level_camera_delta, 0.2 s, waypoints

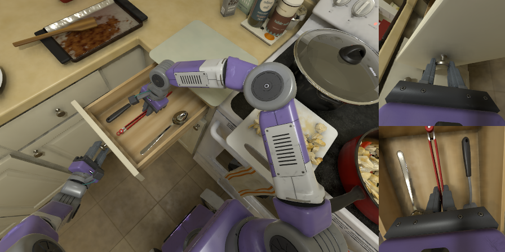R -107 646 340, -33 94 -6, -70 -20 68, 11. L -272 683 192, 16 37 91, 41 82 -41, 31. Camera 730, 9 91 40, 100 -9 0

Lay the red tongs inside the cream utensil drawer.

R500536499500500500495 L499499500500500500469
